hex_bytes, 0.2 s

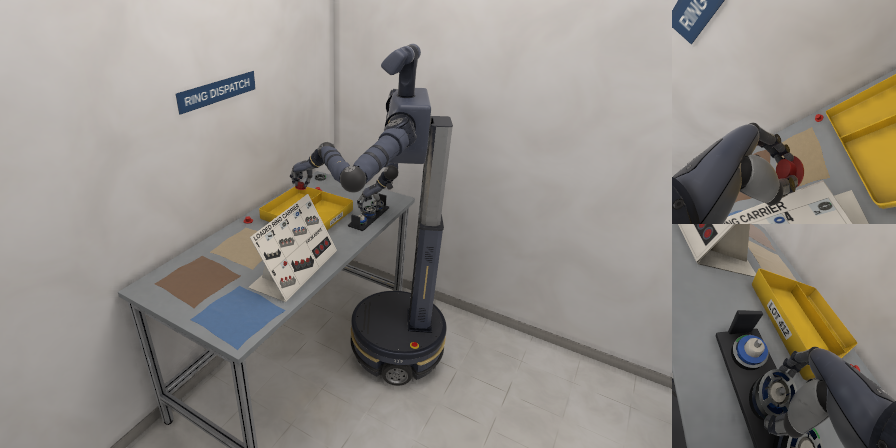R 170 1193 2157, 0 100 1, -100 0 -3, 64, tips 15 8 125, 24 87 126, 6 86 125, -11 43 56, -22 42 51. L -157 919 1890, -13 99 5, 93 14 -35, 20, tips 16 -28 124, 24 -61 126, 6 -65 125, -10 -43 56, -22 -42 51. Base. Camera 1246, 0 51 86, 100 0 0

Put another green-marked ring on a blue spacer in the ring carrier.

7FF7FE8408008008007E1800800800800800800800800800800800800800800800800800800800800800F2D800800800800800800800800800800800800800800800800800800
